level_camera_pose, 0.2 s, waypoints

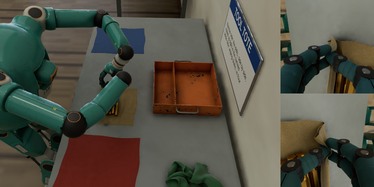R -195 975 847, -52 85 1, -85 -52 3, 0, tips 0 -4 146, 12 6 147, -12 6 148. L -187 974 1030, -51 86 2, 86 51 -4, 0, tips 0 6 146, 12 -2 147, -12 -2 147. Base. Camera 1022, 0 71 70, 100 0 0
R451744462448585501415448503000t500500500i500500500m500500500 L453743507449586502586551496000t500500500i500500500m500500500 B500500500

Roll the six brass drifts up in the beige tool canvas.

R447742462464593500407464504000t500531479i500475486m500473485 L449742507465594501593535495000t500469479i500525485m500526484
